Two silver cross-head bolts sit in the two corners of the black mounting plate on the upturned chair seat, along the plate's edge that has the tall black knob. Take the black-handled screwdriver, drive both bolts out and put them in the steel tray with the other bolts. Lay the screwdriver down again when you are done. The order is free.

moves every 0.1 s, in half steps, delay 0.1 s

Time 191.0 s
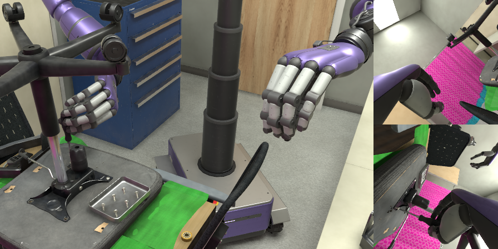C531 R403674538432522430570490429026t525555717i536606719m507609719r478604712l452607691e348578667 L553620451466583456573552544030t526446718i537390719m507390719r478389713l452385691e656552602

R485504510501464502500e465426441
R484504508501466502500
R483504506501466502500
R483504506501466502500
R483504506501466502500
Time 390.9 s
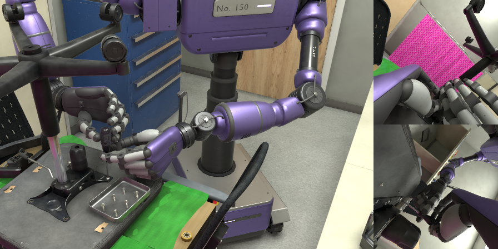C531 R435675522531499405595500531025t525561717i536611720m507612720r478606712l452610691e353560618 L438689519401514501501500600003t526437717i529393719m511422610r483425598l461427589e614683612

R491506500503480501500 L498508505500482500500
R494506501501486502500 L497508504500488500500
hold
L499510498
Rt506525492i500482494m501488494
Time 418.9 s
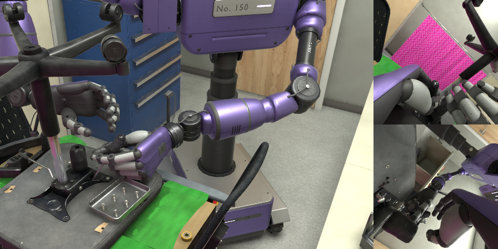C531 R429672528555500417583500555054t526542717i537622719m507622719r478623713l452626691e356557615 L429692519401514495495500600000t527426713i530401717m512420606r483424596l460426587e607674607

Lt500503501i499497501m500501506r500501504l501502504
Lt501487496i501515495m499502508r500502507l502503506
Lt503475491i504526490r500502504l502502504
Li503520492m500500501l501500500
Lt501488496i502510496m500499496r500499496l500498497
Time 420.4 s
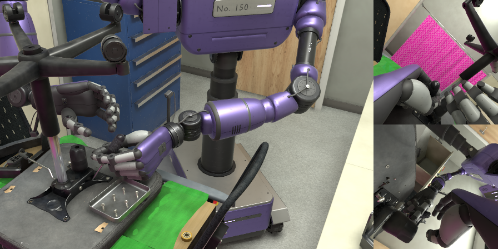C531 R429672528555500417583500555054t526542717i537622719m507622719r478623713l452626691e356557615 L430691518401514495495500600000t527424712i530404715m511422612r483425600l461428590e607674607

Lt500502501i499497502m500499495r500499496l499499497
Lt499509503i498491504m500499496r500499496l499498497
Lt499512503i498489504m500499499r500498498l500499499
Lt499508502i498493502m500501504r500501503l501501503
Lt501492498i501509497m500502508r500503507l502503506
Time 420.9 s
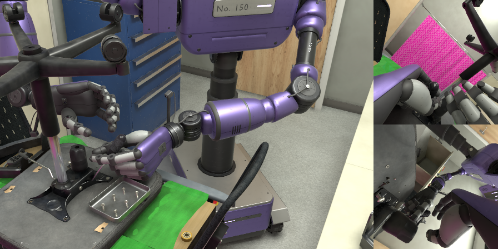C531 R429672528555500417583500555054t526542717i537622719m507622719r478623713l452626691e356557615 L430691518401514495495500600001t526434715i528393720m511420606r483423595l460425586e607674607

Lt503477493i504522492
Lt503475491i504523491m500500503r500500501l501501501
Lt502484494i502513494m500499498r499499498l500499498
Lt500492497i500506498m500499495r499499496l500498496
Lt500500499i499499500r499499496
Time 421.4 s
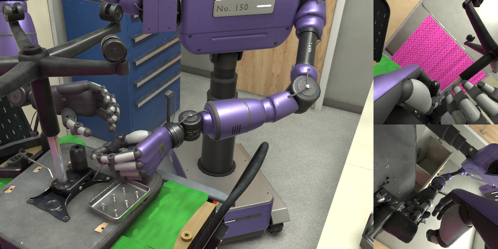C531 R429672528555500417583500555054t526542717i537622719m507622719r478623713l452626691e356557615 L430691518401514495495500600000t528424713i531403716m512421611r483425599l461427590e607674607

Lt499507502i498493503m500499495r500499496l500498497
Lt499512503i498489504m500498497r500498497l499499498
Lt499510503m500501503r500500502l501501502
Lt501494498i501506498m500502508r500502506l502503505
Lt503478493i504521492
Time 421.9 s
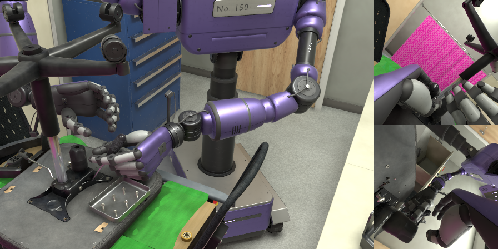C531 R429672528555500417583500555054t526542717i537622719m507622719r478623713l452626691e356557615 L430691518401514495495500600002t526435716i528392720m512421608r483424597l460426588e607674607

Lt503475491i504523490m500500502r500500502l501501502
Lt501484494i502513494m500499498r500499498l500499499
Lt500493498i500506498m500499495r500499496l499499496
Lt500501500i499500501m500499495r500499496l499498497
Lt499508502i498494503m500499495r500499496l499498497
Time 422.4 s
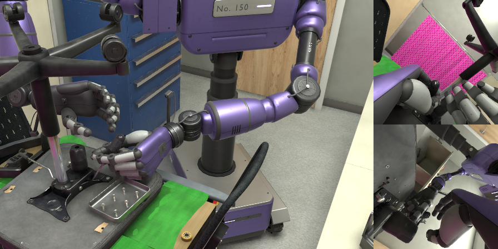C531 R429672528555500417583500555054t526542717i537622719m507622719r478623713l452626691e356557615 L430691518401514495495500600000t528423713i530402716m512421609r483425598l460427589e607674607

Lt499513503i498490503m500499496r500498497l500498498
Lt499509503m500501503r500500502l501501502
Lt501493498i501506497m500502508r500502506l502503505
Lt502478493i503520493
Lt503474491i504523491m500500503r500501501l501501502
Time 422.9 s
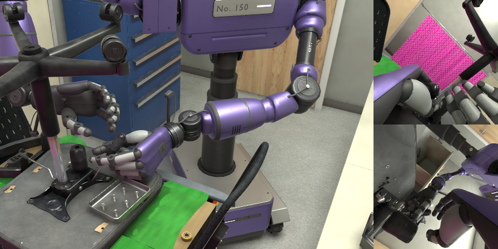C531 R429672528555500417583500555054t526542717i537622719m507622719r478623713l452626691e356557615 L429691519401514495495500600000t527430715i529398718m512422611r483425599l461428590e607674607

Lt501484494i502513495m500500498r500499498l500499499
Lt501493497i501506498m500499495r500499496l500498496
Lt500500499i499500501r499499496
Lt499507502i498494503m500499495r499499496l500498497
Lt499512504i498489504m500498496r499498497l500498498
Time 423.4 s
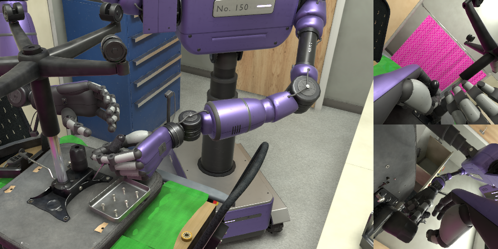C531 R429672528555500417583500555054t526542717i537622719m507622719r478623713l452626691e356557615 L430691518401514495495500600000t527425713i530402717m512421608r483425596l460426588e607674607

Lt500508503i499492503m499500502r500500502l501501502
Lt501493498i501507497m499502508r500502506l502503505
Lt502478492i503521491r501502505
Lt503476491i504522491m500501503r500500501l500501502
Lt501484494i502513495m500499498r500499498l500499499
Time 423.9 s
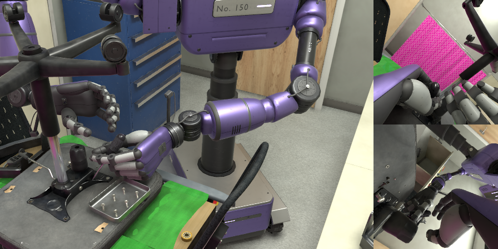C531 R429672528555500417583500555054t526542717i537622719m507622719r478623713l452626691e356557615 L430691518401514495495500600000t528424713i530403716m511422613r483426600l461428591e607674607

Lt501493497i501506498m500499495r500499496l499498497
Lt500500499i499500501m500499495r500499496l500498497
Lt499507502i498494503m500499495r500499496l500498497
Lt499512503i498489504m500498497r499498497l500499497
Lt499508503i498491503m500501503r500500502l501501501
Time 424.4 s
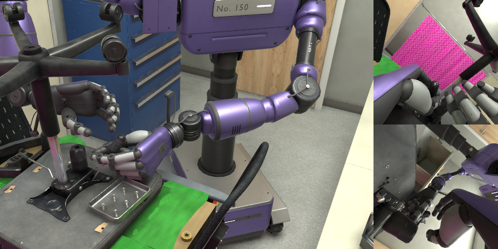C531 R429672528555500417583500555054t526542717i537622719m507622719r478623713l452626691e356557615 L430691518401514495495500600000t527428714i529399718m511420606r483424595l460425587e607674607

Lt501493498i501506497m500502508r500502506l502503505
Lt502478493i503521492
Li503519493m500501503l500501502
Lt500499500i500501500m500502508r500503505l500501503
Lt499515503i498489504m500501507r500505507l501503509
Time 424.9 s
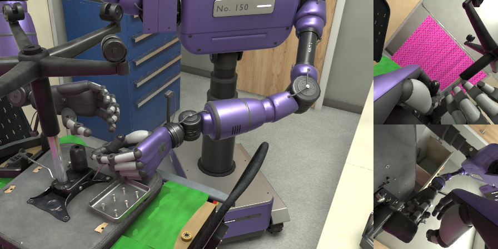C531 R429672528555500417583500555054t526542717i537622719m507622719r478623713l452626691e356557615 L430691518401514495495500600000t528423713i530403716m511422613r483426601l461428591e607674607

Lt498520504i497484505m500501514r500503513l500502507
Lt499517504m500500511l500501504
Lt500509502m499500511l500500503
Lm499499507r500500503l501500503
Lt501501501r499500502l501500503
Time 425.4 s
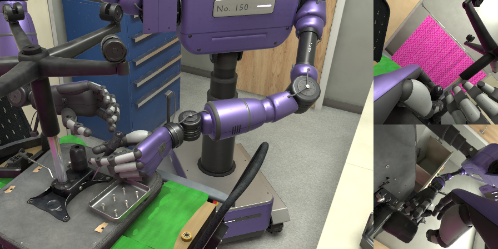C531 R429672528555500417583500555054t526542717i537622719m507622719r478623713l452626691e356557615 L429691518401514495495500600013t526444717i527387721m511424630r484429614l461431600e607674607

Lr499500501l501500503
Lt501498501m500500499
Lt501497500m500501498l501501502
Lt501496499m500501497
Lt500496499l501501501
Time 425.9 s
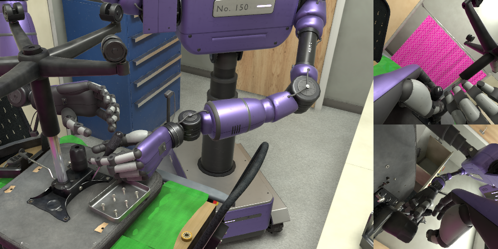C531 R429672528555500417583500555054t526542717i537622719m507622719r478623713l452626691e356557615 L430691518401514495495500600013t527445719i527387721m511423632r483430616l462431604e607674607

Li500499500l501501501
Lm500501498
Lt499497499
Ll501500500
Lt499497499
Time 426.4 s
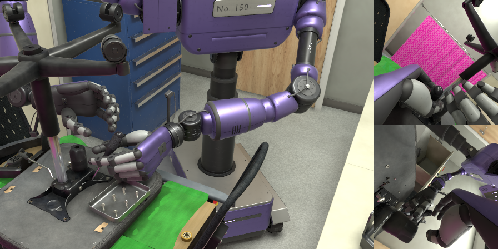C531 R429672528555500417583500555054t526542717i537622719m507622719r478623713l452626691e356557615 L430691518401514495495500600011t527442718i528387721m511424630r483430616l463432605e607674607

hold
Ll501499500
Lm500501500
hold
hold
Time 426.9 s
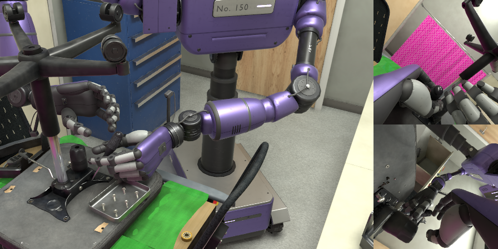C531 R429672528555500417583500555054t526542717i537622719m507622719r478623713l452626691e356557615 L429691518401515495495500600010t526441717i528387721m511424629r483430616l464431604e607674607

Lt500499500
Ll499500500
hold
hold
Lt500499500m500500501
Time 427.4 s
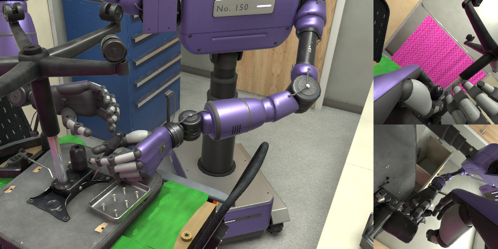C531 R429672528555500417583500555054t526542717i537622719m507622719r478623713l452626691e356557615 L430692519401515495495500600010t526442718i528387721m511424630r483430616l463432604e607674607

Ll501500500
hold
Lt501500500i501500500
hold
hold
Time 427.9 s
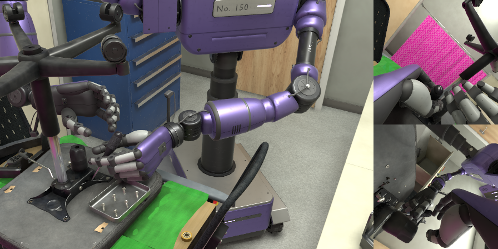C531 R429672528555500417583500555054t526542717i537622719m507622719r478623713l452626691e356557615 L430691518401515495495500600010t526441718i528386721m511424630r483430616l463431604e607674607

hold
Lt500501500
hold
Lm500500499
hold
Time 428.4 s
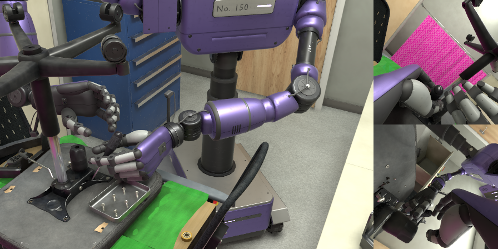C531 R429672528555500417583500555054t526542717i537622719m507622719r478623713l452626691e356557615 L430692518401515495495500600011t526443718i529387721m511424630r483430616l463431604e607674607

Li499500500
hold
hold
Li499500500l501501500
hold
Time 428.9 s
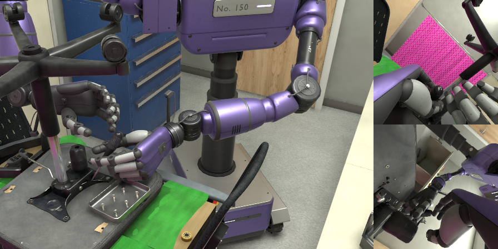C531 R429672528555500417583500555054t526542717i537622719m507622719r478623713l452626691e356557615 L430692518401515495495500600011t526443718i528387721m511424630r483430616l463432604e607674607

hold
Lt500499499m500499501
hold
hold
hold
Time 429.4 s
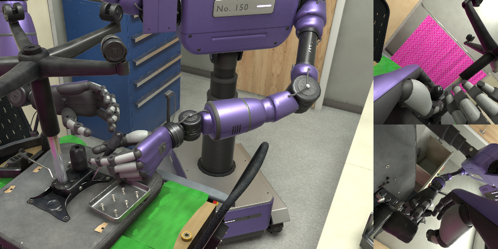C531 R429672528555500417583500555054t526542717i537622719m507622719r478623713l452626691e356557615 L430691518401515495495500600011t526442717i527386721m511423630r483430616l463432604e607674607

Ll500499500
Lt500500501m500501500
hold
hold
hold
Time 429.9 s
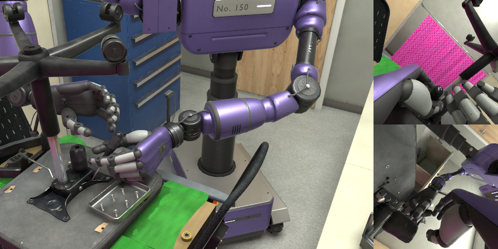C531 R429672528555500417583500555054t526542717i537622719m507622719r478623713l452626691e356557615 L430691519401515495495500600011t526443718i527387721m511424631r483430616l463431604e607674607

Lm500500499
hold
hold
hold
hold
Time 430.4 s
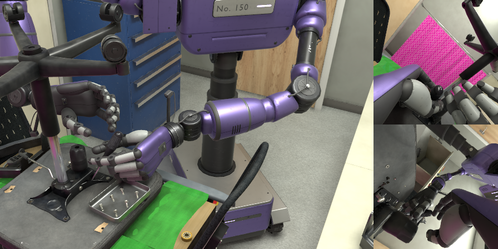C531 R429672528555500417583500555054t526542717i537622719m507622719r478623713l452626691e356557615 L430691519401515495495500600011t526442718i527387721m511424630r483430616l463431604e607674607

hold
Lt500499499
hold
Ll500501500
hold
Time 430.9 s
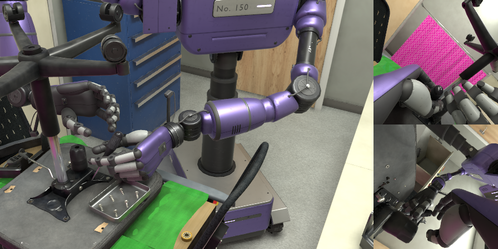C531 R429672528555500417583500555054t526542717i537622719m507622719r478623713l452626691e356557615 L430691518401515495495500600010t526442717i527387721m511424630r483430616l463431604e607674607

hold
Lm499501500
hold
Ll501499500
Li500499500
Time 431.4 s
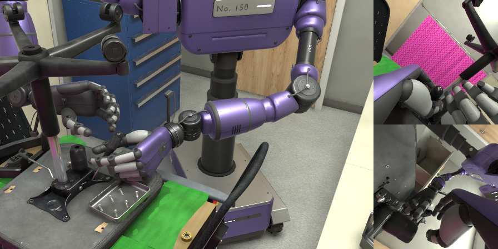C531 R429672528555500417583500555054t526542717i537622719m507622719r478623713l452626691e356557615 L430692518401515495495500600010t526442717i527387721m510424630r483430616l463432604e607674607

hold
hold
Li500499500
Lt501499500
Li501499500
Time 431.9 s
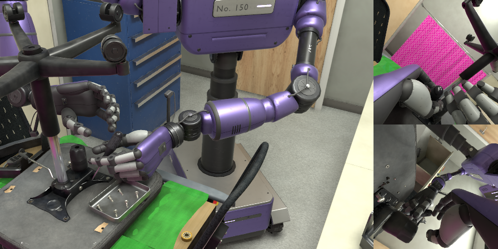C531 R429672528555500417583500555054t526542717i537622719m507622719r478623713l452626691e356557615 L430691518401515495495500600010t526442717i528387721m510424630r483430616l463431604e607674607

hold
hold
hold
Lt500499500m500499500
Li500499500
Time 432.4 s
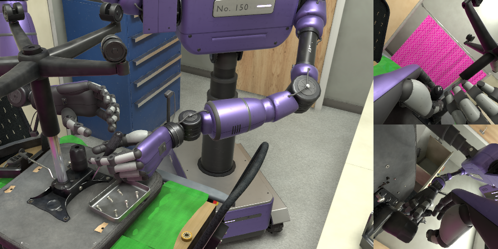C531 R429672528555500417583500555054t526542717i537622719m507622719r478623713l452626691e356557615 L430691518401515495495500600010t527442717i529387721m510424630r483430616l463431604e607674607

hold
Lt500498500l500500501
Lm500501500
hold
hold
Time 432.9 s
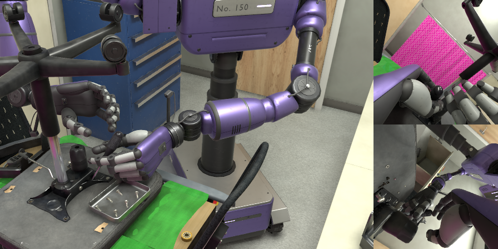C531 R429672528555500417583500555054t526542717i537622719m507622719r478623713l452626691e356557615 L430691519401515495495500600011t526442718i529386721m510423630r483430616l463432605e607674607

Lt500499500
Lm501501500
Ll501501500
hold
hold
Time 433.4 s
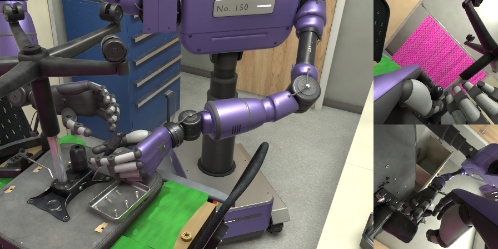C531 R429672528555500417583500555054t526542717i537622719m507622719r478623713l452626691e356557615 L430691518401515495495500600011t526442718i529386721m511424630r483430616l463432605e607674607

Ll500500499
hold
Li499500500
Lm501500500
hold
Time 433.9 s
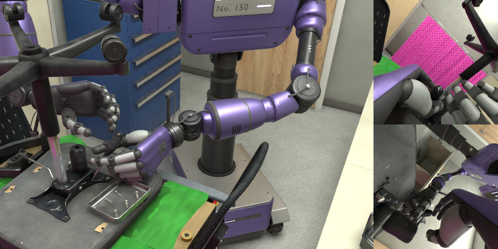C531 R429672528555500417583500555054t526542717i537622719m507622719r478623713l452626691e356557615 L430691518401515495495500600011t526442718i528386721m511424630r483430616l463432604e607674607

Li499500500l501499500
Lm500500499
hold
hold
Lt500499499m499500500
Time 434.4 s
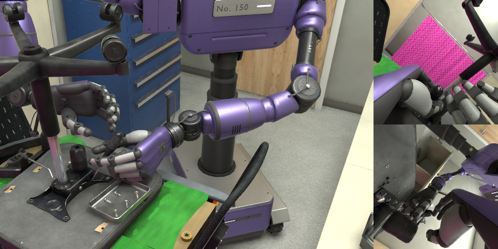C531 R429672528555500417583500555054t526542717i537622719m507622719r478623713l452626691e356557615 L430691518401515495495500600011t526442718i527386721m512424630r483430616l463431604e607674607

hold
Lm499500500
hold
hold
hold
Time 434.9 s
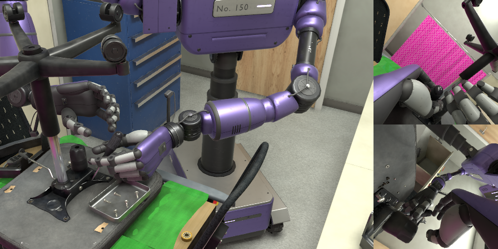C531 R429672528555500417583500555054t526542717i537622719m507622719r478623713l452626691e356557615 L430691518401515495495500600010t526441717i527386721m511424630r483430616l463431604e607674607

Ll500501501
Lm499500501
hold
hold
hold
